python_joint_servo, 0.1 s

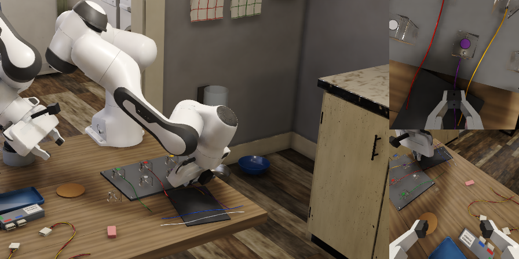R joints -16 -30 76 156 164 15 50, 345 -66 1072, 61 47 -64, 62 -79 1, 80. L joints 74 64 -68 125 63 81 -30, 485 303 914, -46 -6 -89, -13 99 0, 0. Camera 1770 -832 1823, -68 61 -40, 65 76 4
right.servo_j([-0.278, -0.519, 1.331, 2.730, 2.859, 0.267, 0.870])
right.gripper.move(0.080)
left.servo_j([1.283, 1.122, -1.180, 2.176, 1.107, 1.421, -0.519])
left.gripper.move(0.000)

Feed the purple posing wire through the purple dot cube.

left.servo_j([1.289, 1.117, -1.181, 2.186, 1.102, 1.424, -0.520])
left.gripper.move(0.002)
